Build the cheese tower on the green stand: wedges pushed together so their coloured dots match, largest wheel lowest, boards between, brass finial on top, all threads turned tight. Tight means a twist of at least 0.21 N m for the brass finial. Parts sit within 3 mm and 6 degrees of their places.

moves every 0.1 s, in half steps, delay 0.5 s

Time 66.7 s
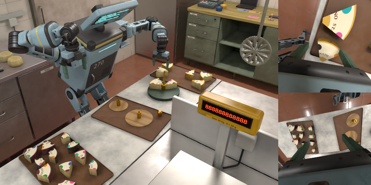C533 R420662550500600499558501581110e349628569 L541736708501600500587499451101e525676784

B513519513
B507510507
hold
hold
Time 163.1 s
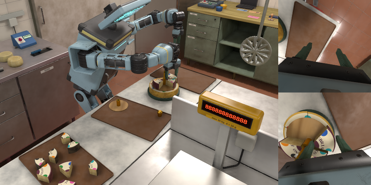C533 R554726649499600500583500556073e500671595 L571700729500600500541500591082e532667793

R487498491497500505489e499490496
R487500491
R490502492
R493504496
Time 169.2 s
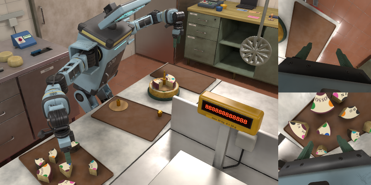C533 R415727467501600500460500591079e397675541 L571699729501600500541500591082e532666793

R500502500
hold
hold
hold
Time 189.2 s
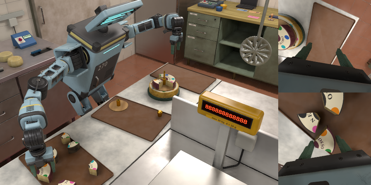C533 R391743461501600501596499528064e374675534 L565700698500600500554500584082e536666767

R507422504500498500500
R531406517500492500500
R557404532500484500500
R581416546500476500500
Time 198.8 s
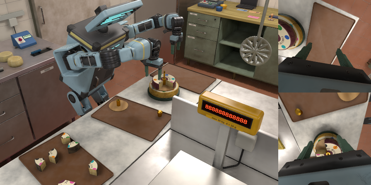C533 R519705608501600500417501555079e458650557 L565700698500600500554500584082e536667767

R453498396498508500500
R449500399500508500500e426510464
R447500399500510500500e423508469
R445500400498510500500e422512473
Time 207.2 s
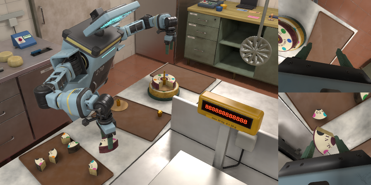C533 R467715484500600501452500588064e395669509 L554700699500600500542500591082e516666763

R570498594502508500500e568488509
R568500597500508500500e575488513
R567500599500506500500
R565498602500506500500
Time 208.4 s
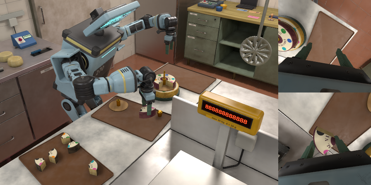C533 R512715547500600501469499595064e441663519 L554699699500600500542500591082e516666763

R545502613500508500500e569494574
R544498615501508498500e567494581
R541498613500508498500e562498586
R540500616500506500500e557500593
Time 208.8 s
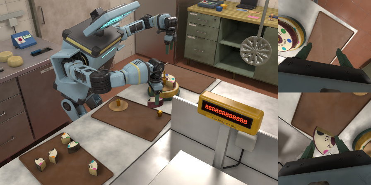C533 R524715570500600500474500597064e458661531 L554699699501600500542500591082e516666763

R538500616500506500500e550500597
R533498611500506498500e542500597
R528498598501504498500e531504585
R520496577e523502573
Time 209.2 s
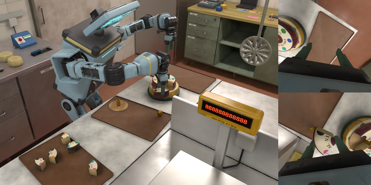C533 R533715594500600500480500598064e473660548 L554699699501600500542500591082e516666763

R512500549500502500500
R507498521
R503498505
hold
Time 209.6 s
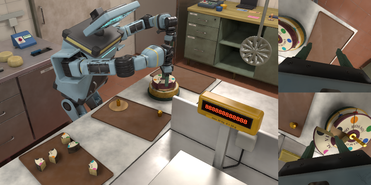C533 R541715618500600500484500599064e482661569 L554699699501600500542500591082e516666763

hold
hold
hold
hold
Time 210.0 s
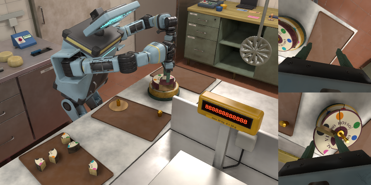C533 R543715625500600500485500599064e484661576 L554700699500600500542500591082e516666763

hold
hold
hold
R498498500
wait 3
R500510500
R500524500
R500538500
R500544500
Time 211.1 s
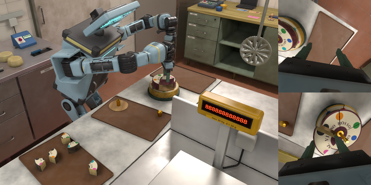C533 R543715625500600500485500599064e484661576 L554700699500600500542500591082e516666763

R500540500
R500530500
R502516500500502500500
R500508500500502500510
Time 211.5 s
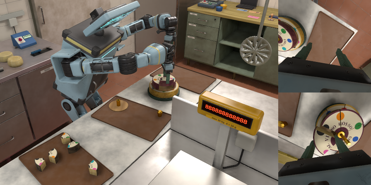C533 R543719625500600500485500599064e484664575 L554700699500600500542500591082e516666763

R500502500500500500509
hold
hold
R500498502502500501500
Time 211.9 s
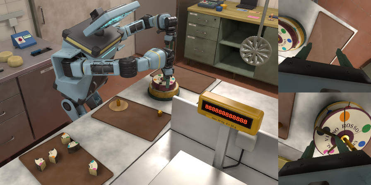C533 R543726625500600500486500599064e485668575 L554700699500600500542500591082e516666763

R500492502513500501500
R498484500521500503500e493500471
R498482499526500504500
R500484502526498504500
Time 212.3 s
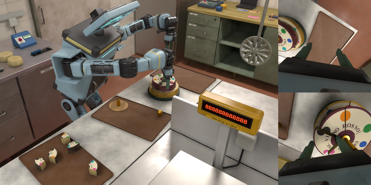C533 R543727625500600500486500599073e485668575 L554700699500600500542500591082e516666763

R500492508517500502500
R499498513506500501488
R497502513
R498502511
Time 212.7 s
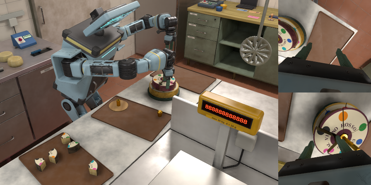C533 R543724625498599514486486598073e484669571 L554700699500600500542500591082e516666763

R499500506
R499500504
R500500500
R501498494
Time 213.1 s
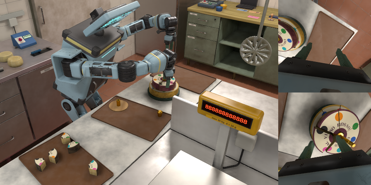C533 R543723627497598521485479597061e483670569 L554700699500600500542500591082e516666763

R495492487 L494500493
R487486479 L483500481500500500460
R470472452 L461500456500500500460
R451458423498500500500e464470416 L441500432500500500462
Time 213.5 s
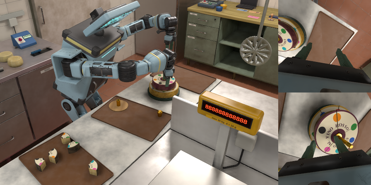C533 R542723628497598521485479597061e484670570 L554700699500600500542500591082e516666763

R439446401494500499500e451458405 L426498415
R433442393489500498500e440458405 L420498406
R430442389487500499500e433462409 L418502404
R430442389485500499500e429464418 L418502404
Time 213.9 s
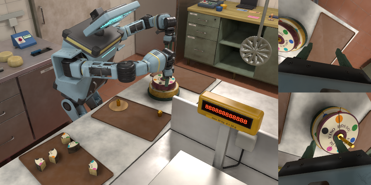C533 R539720623497598521485479597061e481669563 L550700695501600500542500591064e517666762

R431454391484500500500e428466429 L418510406
R431466391485500499500 L418518404
R430480389487500499500 L418532404
R430492389490500500500 L418544404e529496382
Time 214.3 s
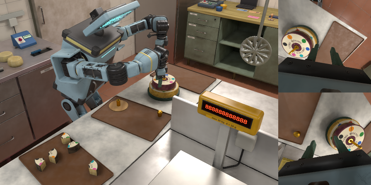C533 R525707600499599514485486598061e469660542 L533700675501600500542499591040e525662750

R431496391 L418550404e522500376
R431498393496500501500 L418552404500500500500e511502366
R432498395 L420552406
R432502395 L418552404
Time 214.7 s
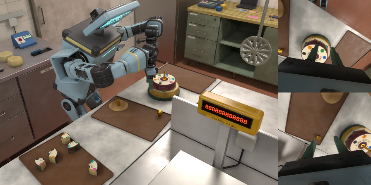C533 R510700577500600504485496599061e451656527 L515704655501600500542499591040e533659729

R432502397 L418552404
R435500400e407516479 L418552406
R443500415e421510488 L420550408
R455498433 L423548409
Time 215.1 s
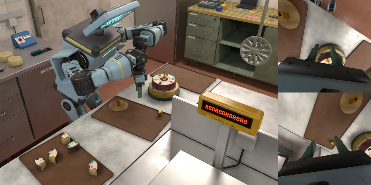C533 R495699554501600501485499599061e430658515 L497715634501600501542499591040e536660700

R473498457 L436542421e450520409
R487500479 L448534438
L470520460
R500500500 L487510480
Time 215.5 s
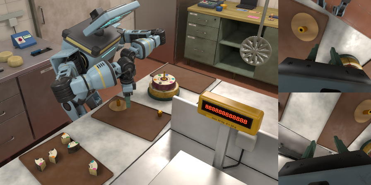C533 R481700533500600501485499599061e410663510 L479727613501600501542499591040e529666671

L497504495
hold
L502500500
hold
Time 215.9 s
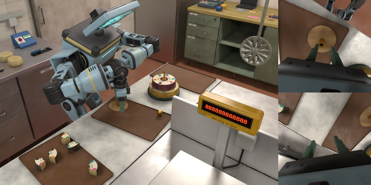C533 R477700527500600501485499599061e404664509 L467734600501600500542499591040e520670656

hold
L500500500
hold
hold
L500512500
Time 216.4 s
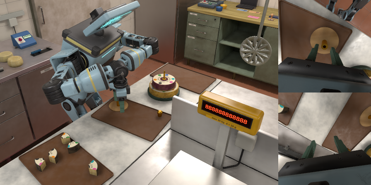C533 R477700527500600500485500599061e404664509 L467734599501600500542500591040e519670655

L500524500
L500530500
L500528500
L498520500
L500510500500500500473
hold
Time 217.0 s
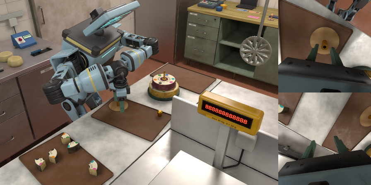C533 R477700527500600500485500599061e405664509 L467737599501600500542500591040e519672655

L500500500
hold
hold
L500492500
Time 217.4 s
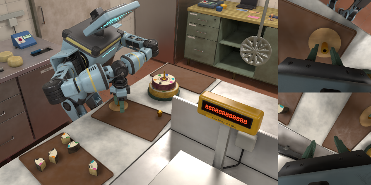C533 R477700527500600500485500599061e405664509 L467741599501600500542500591037e519674655

L500478500
L500450500
L500422500
R500500500 L505404503e502442510
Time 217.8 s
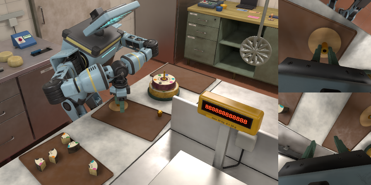C533 R477700527500600500485500599061e405664509 L467741599501600500542500591022e519674655

L516398508
L542394523
L568396537
L590404550
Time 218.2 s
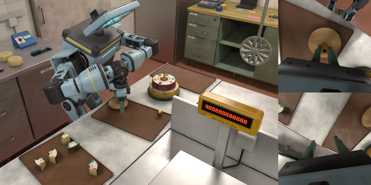C533 R477700527500600501485500599061e405664509 L466731599501600500542500591022e519669655

L600418556
L604442557
L604466557
L604486557
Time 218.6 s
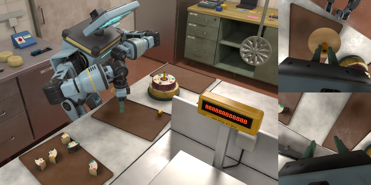C533 R477700527500600501485499599061e404664509 L475709604501600500542500591022e524657664

L604496557e523512589
L604500557e517510588
L604500557
L604502555
